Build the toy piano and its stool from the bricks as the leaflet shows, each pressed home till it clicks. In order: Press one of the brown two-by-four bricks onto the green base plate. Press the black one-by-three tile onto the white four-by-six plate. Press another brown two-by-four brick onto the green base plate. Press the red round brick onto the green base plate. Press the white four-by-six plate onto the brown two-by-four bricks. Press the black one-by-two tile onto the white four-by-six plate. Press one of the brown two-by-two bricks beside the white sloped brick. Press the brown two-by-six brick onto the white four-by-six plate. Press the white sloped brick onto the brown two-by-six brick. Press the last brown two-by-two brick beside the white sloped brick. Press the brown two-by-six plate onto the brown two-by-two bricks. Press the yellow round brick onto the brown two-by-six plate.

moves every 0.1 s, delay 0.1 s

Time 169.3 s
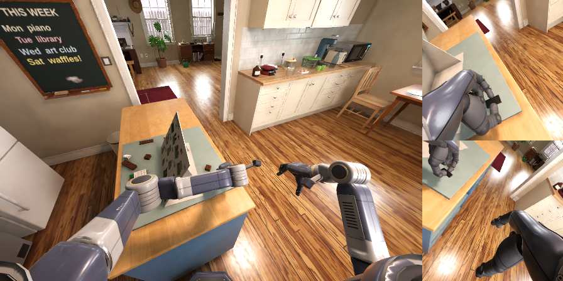C541 R584635337500600500464500593086t515497625i523597627m506599626r490540566l478539559e595622247 L525648353518598508538500407005t518468606i518441608m506456566r490459559l479460554e449599305

R453509521501487500500t500509500i501495499m500488500 L498446499500506502500e497473513
R454509521501487500500t500512500i500492500m500488500 L498446499500506501500t500499499e498474511
R454508521501487500500i500491500m500489500 L498446499499506501500t500498499i500504498r499499499e500475510
R453508522501487500500t500502500i500490500m500495500 L498446499499505501500t500499499i500503498e501472510
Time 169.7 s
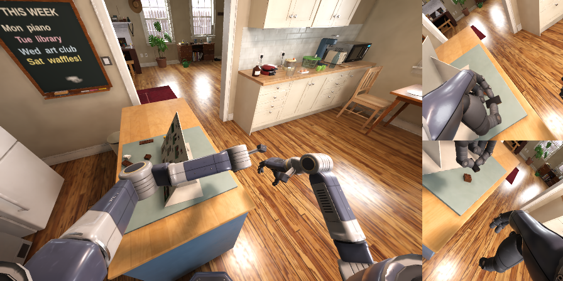C541 R562640348500600499444500583056t515513625i524586626m506583626r490540566l478539559e595620261 L524622353517598505529500404005t518468606i518442608m506456566r490459559l479460554e447586311

R453509522501487500500t500502500m500496500 L498446499499505502500r500499500
R453509522501487500500t500504499i500501499m500497499 L496446499499506502500
R454508521501487500500t500501500i500498500m500498500 L490448497499507501500r500500501
R454508521501487500500t500504499i500495499m500497499e486485536 L482452495500507501500e487476504
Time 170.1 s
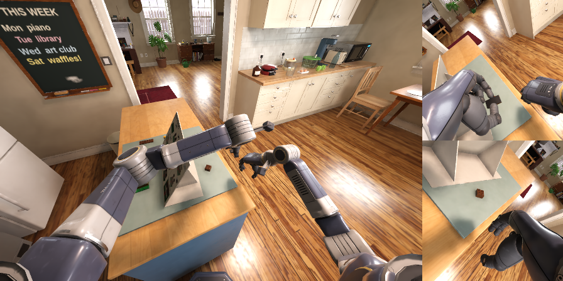C541 R541644358500600500429501570046t515517624i524580626m506577625r490540566l478539560e591615277 L523598352515599503520500402005t518468606i518442608m506456566r490458559l479460553e447574314

R453508522501487501500t500510498i499490499m500494499r500500497l501500498e483484537 L467465494500507502500e473484501
R453509522501487501500t500499500i500499500m500501500r499500500l501500500 L455479492500507502500e462496497
R453509522500487500500r500500501 L448491491500506501500e455506492
R453508522501488500500 L447497490500506501500t500498498i501504498r500500499e448504487
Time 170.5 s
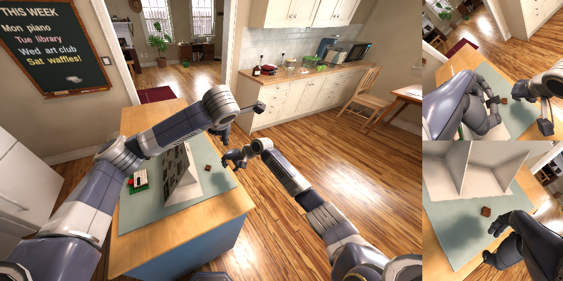C541 R521648368500600500416500554038t515521624i523574625m506574625r490540565l479539559e581608293 L508585350512599502509500400005t518468606i518442608m506456566r490458559l479460554e432571313

R454508521501488501500 L446499490499506502500t500497498m500500498r500499498l500499499e447499483
R457508520501488501500 L447499489499506502500t500498499l500499498e448503478
R466506517501490500500 L448500489500506502500t500499499i500503499l500499499e453510474
R476504511501493500500 L448500490500506502500t500500499m500500501e458513471
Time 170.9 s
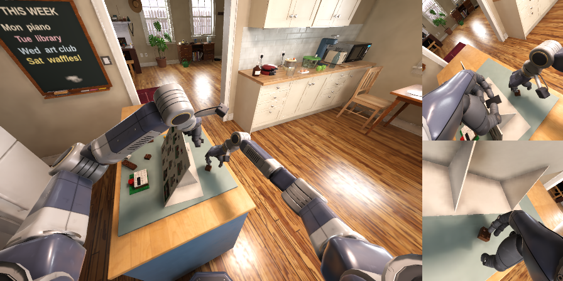C541 R504652377500600499408500540045t515517624i524576626m506577625r490540566l479539559e569601303 L487585346510599500501500400004t518468606i519441608m506456565r490457558l478459553e415572306

R488501505501496501500 L448500490499505502500r500501501l500501501e462515469
L449499490499505501500m500500502e465514466
L450499490500506501500
L450502490500506502500
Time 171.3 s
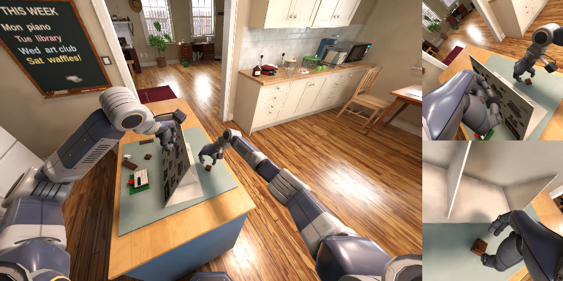C541 R497653380500600500406500533045t515517624i524576626m506577625r490540566l479539559e560598307 L461585342508600499492500400005t518468606i518442608m506456566r490458558l478460553e394580288

L452512490500507502500
L458523492500507502500
L472536494500507503500e493530464
L486547496500507503500t500498499i501503498e501532468
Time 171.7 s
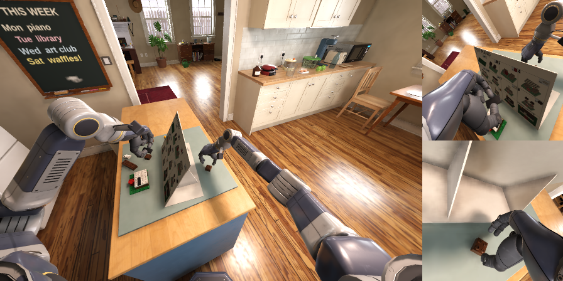C541 R497653380500600500406500533045t515517624i524576626m506577625r490540566l479539559e560598307 L442591339506600499483500402005t518468606i518442608m506456566r490458558l478460553e388589275

L495551498500506502500t500497499i501504498m500500499r500499499l501499500e509537472
L499552499500506502500t500498499e516540475
L500552499500506502500t499498498m500500498l500499499e517536474
L500552498501505501500t500497498r499500499e518530473
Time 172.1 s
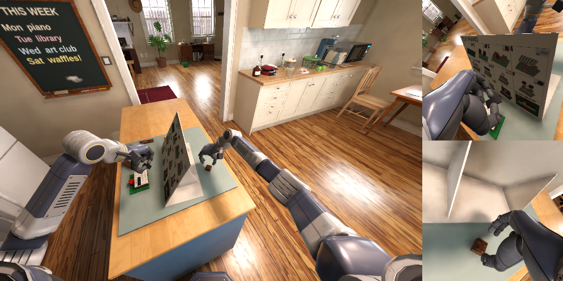C541 R497653380500600500406500533045t515517624i524576626m506577625r490540566l479539559e560598307 L438613338503600498473499404004t518468607i519441608m506456566r490458558l479459553e391604261

L499552498501505501500i501506497m500499498r499500498l500500499e518527473
L499550498501505502500t500496498l500500499e517522477
L500540498501505502500r500499499
L501527499t499496497
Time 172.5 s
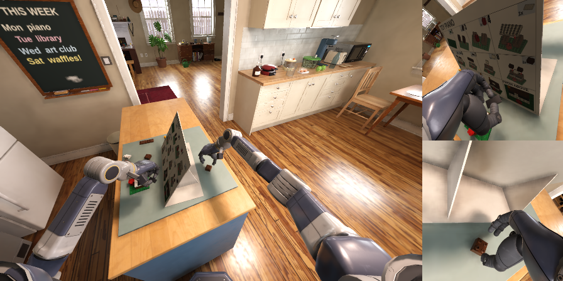C541 R497653380500600500406500533045t515517624i524576626m506577625r490540566l479539559e560598307 L437638338501600499464499407005t518468607i519441608m506455563r489458556l478459552e400618248

L501513499500501500500t499497497i501505497
Lt499499498i500504498
L501500499t499500498i500503498m500501501r500501501l501500501
Lt499500499m500501502r500501502
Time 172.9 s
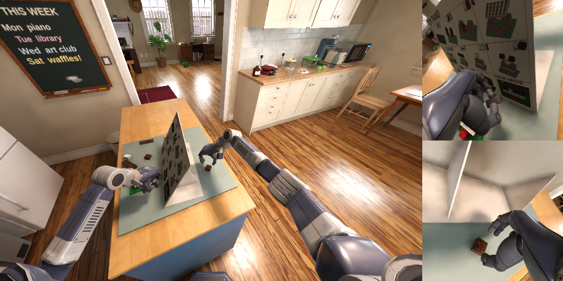C541 R497653380500600500406500533045t515517624i524576626m506577625r490540566l479539559e560598307 L437644338500600499462500407005t518468606i518441608m506455563r490457556l478459551e401619246

Lm500501503r500501502l501501502
hold
hold
R501499498
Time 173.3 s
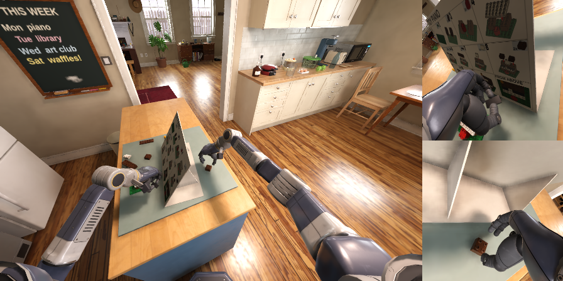C541 R497653380500600500406500533045t515517624i524576626m506577625r490540566l479539559e560598307 L437644338500600499462500407005t517468606i518441608m506456566r490458558l479459553e402619246

hold
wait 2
R500507498
R500515498
R501517498
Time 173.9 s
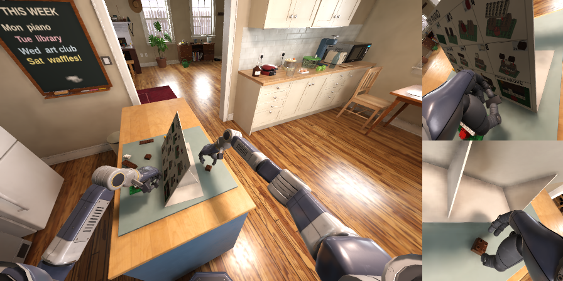C541 R497654380500600500406500533045t515517624i524576626m506577625r490540566l479539559e560598307 L437644338500600499462500407005t517468606i518441608m506456566r490458559l479459553e401619246

R501515499
R500514498
R501512498
R501507498
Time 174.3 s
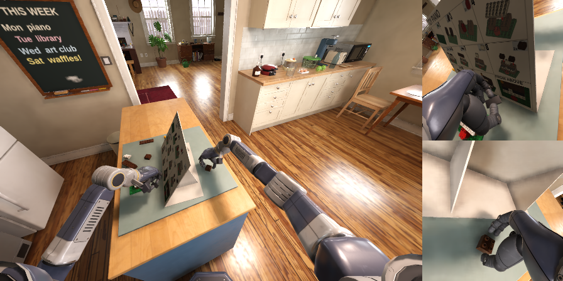C541 R497662380500600500406500533045t515517624i524576626m506577625r490540566l479539559e557600306 L437644338500600499462500407005t517468606i518441608m506456566r490458559l479459553e402619246

hold
hold
Rt500505500i500495500m500496500
Rt500506500m500495500
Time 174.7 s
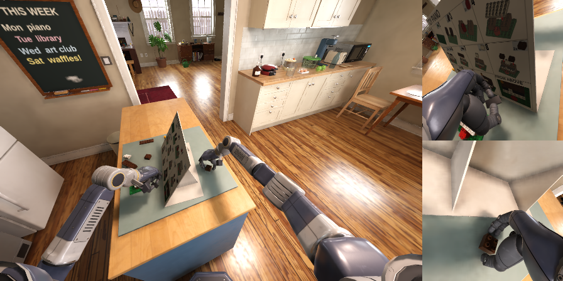C541 R497664380500600500406500533044t515517624i524575626m506576625r490540566l479539559e557600306 L437644338500600499462500407005t517468606i518441608m506456566r490458559l479459553e402619246

Ri500494500m500495500
R501499499t500505500i500494500m500495500
Rt500504500i500494500m500495500
Rt500504500i500494500m500495500
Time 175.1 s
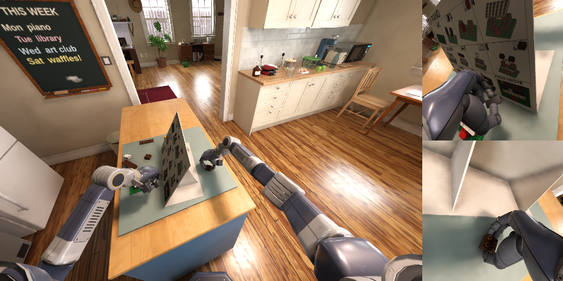C541 R497664380500600500406500533030t515524625i524568626m506569625r490540566l479539559e557600306 L437644338500600499462500407005t517468606i518441608m506456566r490458559l479459553e402619246

Rt500499500i500499500m500495500
Rt500508499i499495499m500497499
Rt502525493i498488496m500491496r500500497l500500498
Rt504540484i498481493m499484493
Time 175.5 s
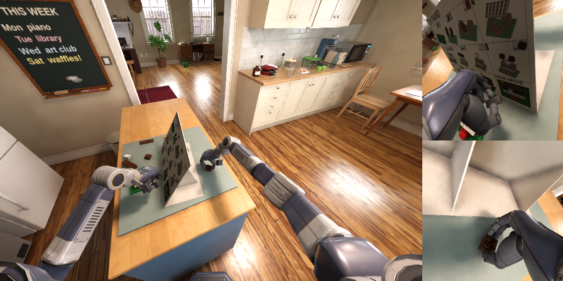C541 R497664380500600500406500533027t515525625i523566626m506567625r490540566l479539559e557600306 L437644338500600499462500407005t517468606i518441608m506456566r490458559l479459553e402619246

R501498498t505543480i497478491m499481491l500500497
R501488498i497477491m499480491r500500497
R501478499l501501498
R501471499i497476491r500500497l501501498 L502499498
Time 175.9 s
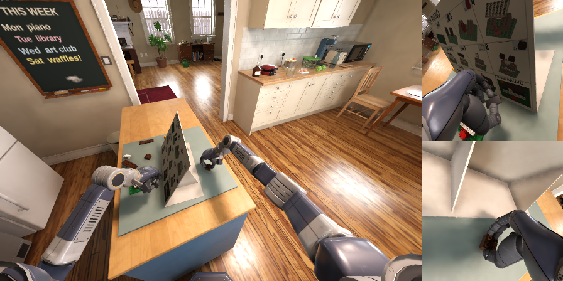C541 R497659380500600500406500533025t515527624i524566625m507567625r491540562l479540556e558600306 L437644338500600499462500407005t517468606i518441608m506456566r490458559l479459553e402619246

R501471499r500500497l501501498
R500481498
Rr499500497l500500498
R501500499
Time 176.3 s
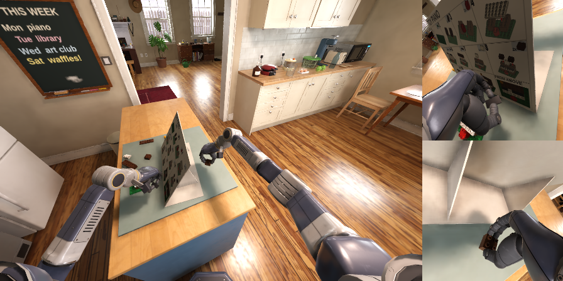C541 R497651380500600500406500533025t515527624i523566626m507567625r491540559l479540554e561598307 L438644338500600499462500407005t517468606i518441608m506456566r490458559l479459553e402619246

Rr500501498l500500498
R502498497
R509497485500502500500
R518496472500504500500r499501499l500501499e534517483
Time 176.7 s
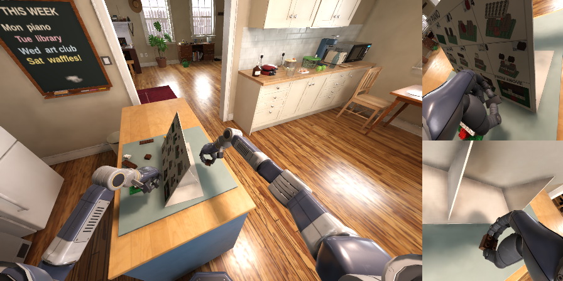C541 R498651379500600500406500533025t515527624i523566626m507567625r491541557l479540552e561598306 L438644338500600499462500407005t517468606i518441608m506456566r490458559l479459553e402619246

R525494461500506500500
R529493454499508500500
R529493453499508500500r500502499
R529493453499508500500
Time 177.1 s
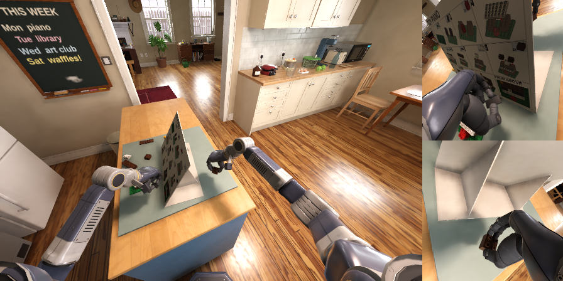C541 R510648359500600501410500544025t515527624i523566626m507567625r490542556l478541551e581611290 L437644338500600499462500407005t517468606i518441608m506456566r490458559l479459553e401620246

R529494453499508500500e524521457
R529494453499507499500
R529494453499507499500
R528494454499508500500
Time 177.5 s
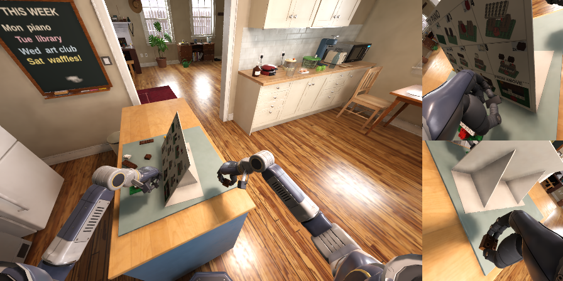C541 R523645339500600501416499555025t515527624i523566626m507567625r490543556l478542551e589621269 L437644338500600499462500407005t517468606i518441608m506456566r490458559l479459553e401619246

R523494462499506500500
R517496472499504499500
R509499485
hold
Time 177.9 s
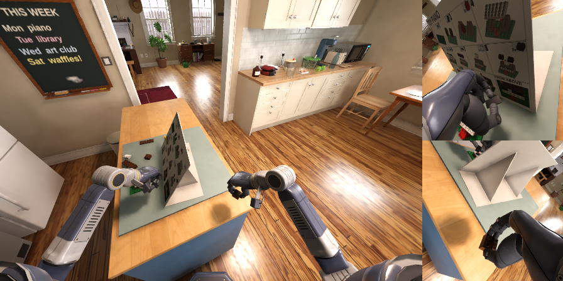C541 R530643327500600501421499561025t515527624i523566626m507567625r490543556l478542551e587627254 L437644338500600499462500407005t517468606i518441608m506456566r490458559l479459553e401619247

R501501499 L500500500
hold
hold
B497505500
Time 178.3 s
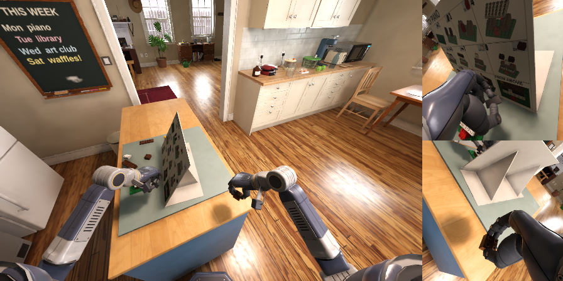C541 R530644327500600500420500561025t515527624i523566626m507567625r490543556l478542551e587627254 L437644338500600499462500407005t517468606i518441608m506456566r490458559l479459553e401619247

B493514500
B488524500
B483533500
B478542500
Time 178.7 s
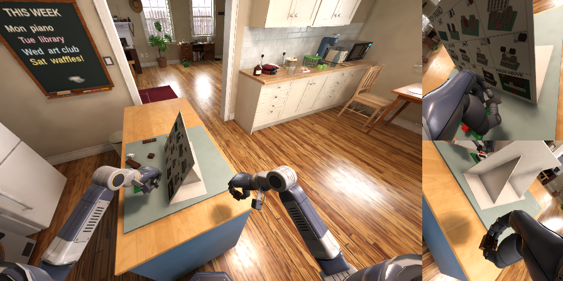C541 R529644326500600500420500561025t515527624i523566626m507567625r490543556l478542551e585627253 L437644338500600499462499407005t517468606i518441608m506456566r490458559l479459553e400619245

B475548500
B472552500
B471556500
B470557500
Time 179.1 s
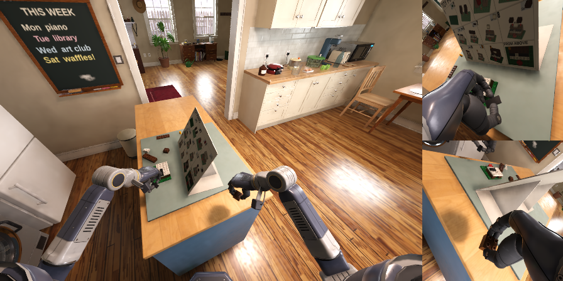C541 R530644327500600500420500561025t515527624i523566626m507567625r490543556l478542551e587627254 L437644338500600499462499407005t517468606i518441608m506456566r490458559l479459553e401619246

B470557500
B471555500
B473551500
B476546500
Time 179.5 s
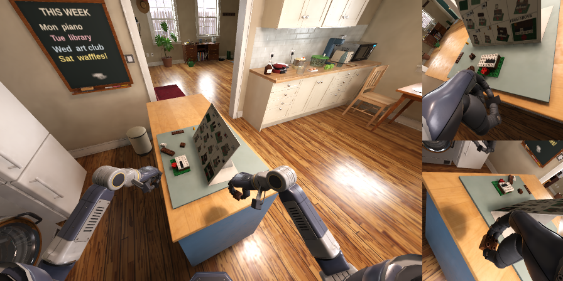C541 R530643327500600500420500561025t515527624i523566626m507567625r490543556l478542551e590627256 L438644338501600499462500407005t517468606i518441608m506456566r490458559l479459553e405619248

B480539500
B484531500
B489521500
B494512500
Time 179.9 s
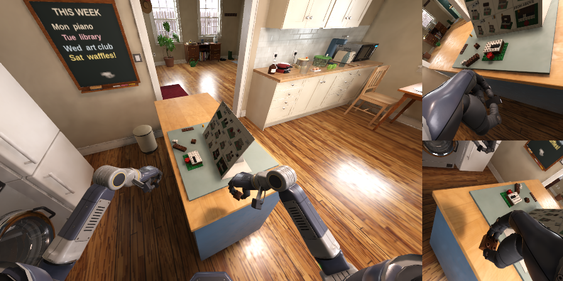C541 R531643327501600500420500561025t515527624i523566626m507567625r490543556l478542551e589627255 L438644339501600500462500407005t517468606i518441608m506456566r490458559l479459553e403619248

B498506497
B498510487
B497521473
B495533459
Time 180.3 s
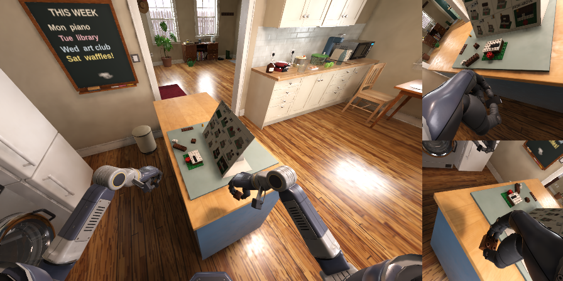C541 R529644327500600500420500561025t515527624i523566626m507567625r490543556l478542551e584627254 L436644338500600499462499407005t517468606i518441608m506456566r490458559l479459553e399619246

B493544448
B493552439
B493556432
B493558429
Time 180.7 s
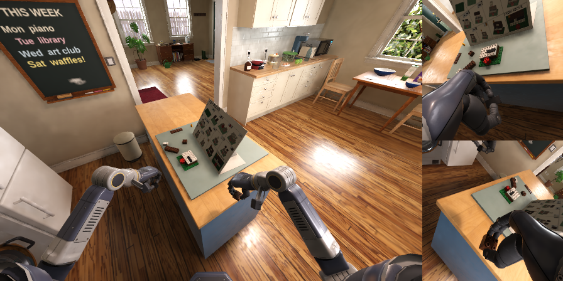C541 R530643327500600500420500560025t515527624i523566626m507567625r490543556l478542551e587627255 L437644339501600500462500407005t517468606i518441608m506456566r490458559l479459553e402619247

B493557430
B494554434
B494548441
B494540451
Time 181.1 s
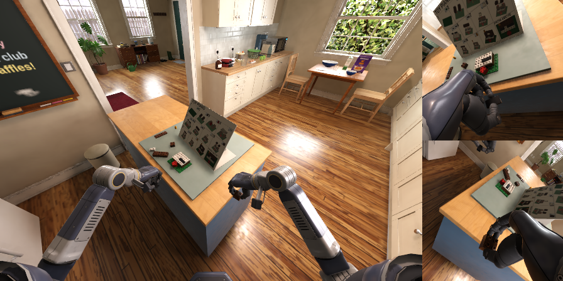C541 R530644327500600500420500561025t515527624i523566626m507567625r490543556l478542551e588627255 L438644338500600499462500407005t517468606i518441608m506456566r490458559l479459553e402619247

Lt500499499i500502500m500500501r500500501 B495530463
B497518477
Lt500498499i500503500 B499508490
B502509492
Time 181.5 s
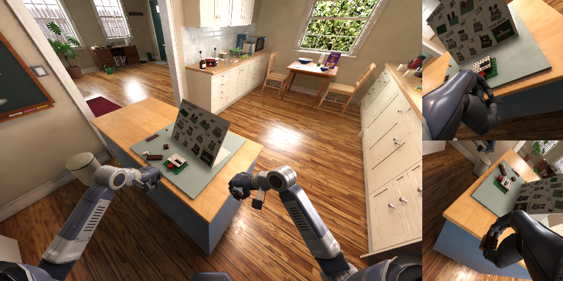C541 R531643327500600500420500561025t515527624i523566626m507567625r490543556l478542551e588627254 L438644338500600499462500407004t517468606i518441609m506456567r490458559l479460553e403619247

Lt501497499i501504498 B506520483
B510534471
B513545461
B515551455
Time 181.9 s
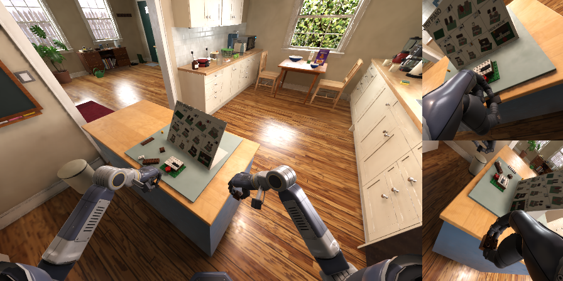C541 R529644327500600500420500561025t515527624i523566626m507567625r490543556l478542551e586627256 L436643338500600499462499407004t518467606i518441609m506456567r490458559l479460554e401619245

B516554453
B515552455
B514547459
B511538466
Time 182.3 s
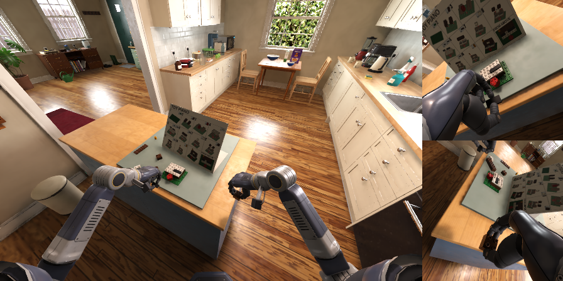C541 R531644327501600500420500561025t515527624i523566626m507567625r490543556l478542551e588627254 L438644338501600499462500407004t518467607i518441609m506456567r490458559l479460554e403619247

B508526476
B504512489
B502506498
B505510501
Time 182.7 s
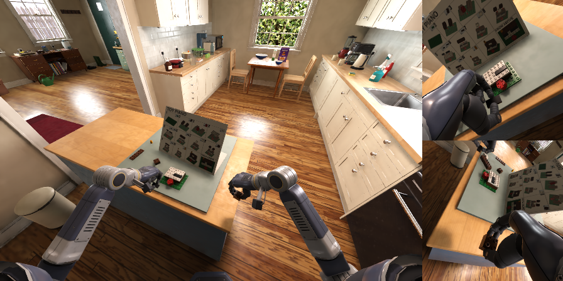C541 R531644327500600500420500561025t515527624i523566626m507567625r490543556l478542551e588627253 L438644338500600499462499407004t518467607i518441609m506456567r490458559l479460554e402619246

B511520500
B517530500
B521540500
B525547500
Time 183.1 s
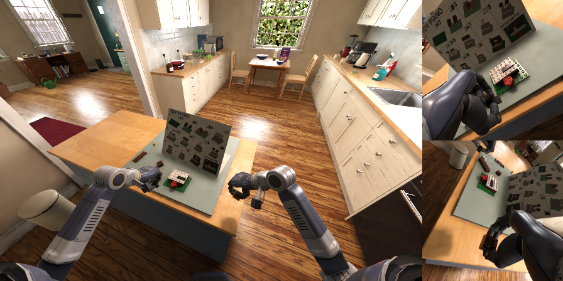C541 R529644327500600500420500561025t515527624i523566626m507567625r490543556l478542551e585627255 L436644339500600499462499407004t518468607i518441609m506456567r490458559l479460554e400619247

Lt499498499 B528551500
B529554500
Ri498477492 B530556500
B531557500
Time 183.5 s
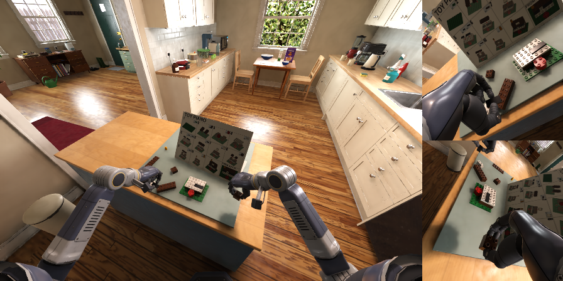C541 R530644327500600500420500561025t515527624i523566626m507567625r490543556l478542551e587627254 L437644338500600499462500407004t518468607i518441609m506456567r490458559l479460554e401619247

B530555500
B528552500
B525547500
B522540500
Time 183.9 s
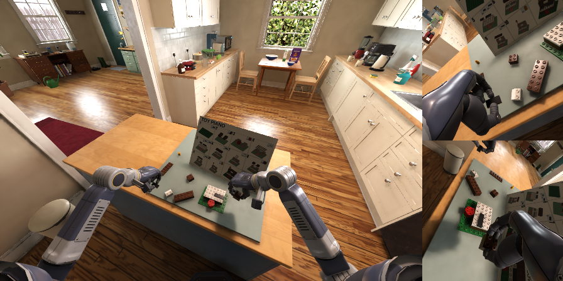C541 R531644327501600500420501561025t515527624i525566626m507567625r490543556l478542551e588627253 L438644338501600499462500407004t518468607i518441609m506456567r490458559l479460554e403619246

B518532500
B513524500
B507514500
R502499498
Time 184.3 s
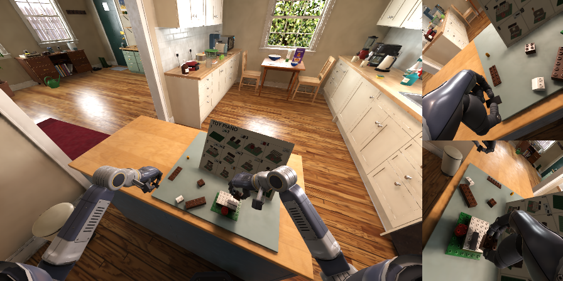C541 R531644326500600500420501561025t515527624i525566626m507567625r490543556l478542551e589627253 L438644338501600499462499407004t518468607i518441609m506456567r490458559l479460554e403619245

hold
Rt506541480m498479490
hold
hold
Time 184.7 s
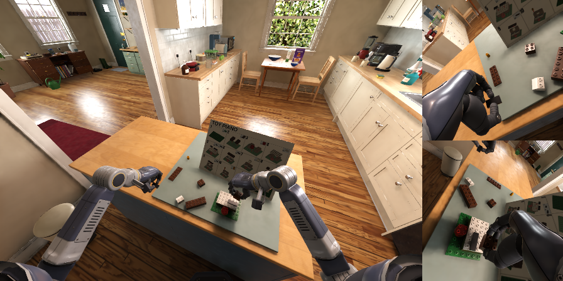C541 R530643327500600500420500561025t515527624i524566626m505567625r490543556l478542551e586627255 L437644338500600499462500407004t518468607i518441609m506456567r490458559l479460554e401619247

Rm500480491
hold
hold
hold
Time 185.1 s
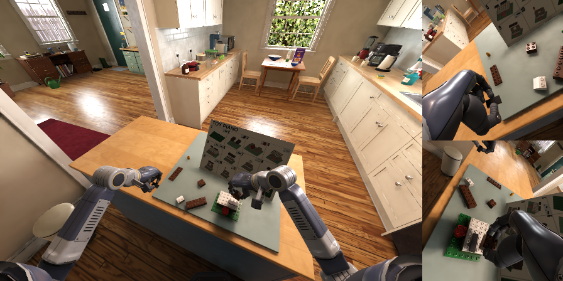C541 R530643327500600500420500561025t515527624i524566626m506567625r490543556l478542551e587627254 L437644338500600499462500407004t518468607i518441609m506456567r490458559l479460554e402619247

hold
R514498497500504500500 L515501498500500499500
R530495495500507500500 L530504497499499498500
R542493493500510500500 L542505495499498497500
